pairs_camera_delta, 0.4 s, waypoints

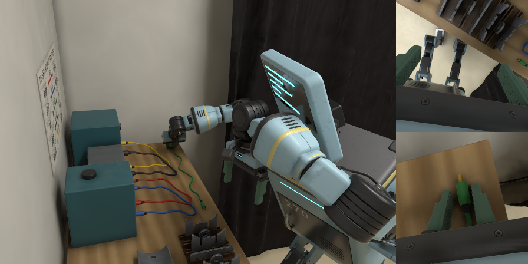R -137 69 1650, -20 47 86, 96 -9 28, 28. L 119 150 863, -4 91 41, -59 -35 73, 110. Base. Camera 1615, 4 -91 -41

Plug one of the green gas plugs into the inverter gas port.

R: position x=+0 y=+2 z=+1 rotation rx=-0.1 ry=+0.1 rz=-0.2 grip=-28 | L: position x=-1 y=+0 z=+1 | base forward=+0 left=+0 turn_left=+0.0
